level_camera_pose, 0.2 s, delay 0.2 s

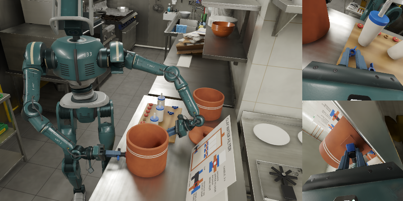R -127 869 920, 100 -1 -1, 1 86 50, 20. L 125 885 1117, -84 53 6, 6 -1 100, 19. Base. Camera 919, 2 51 86, 100 -4 0
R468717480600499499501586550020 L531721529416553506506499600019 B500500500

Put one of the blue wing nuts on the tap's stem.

R468717480600499499501586550000 L528703526419558505487473596000
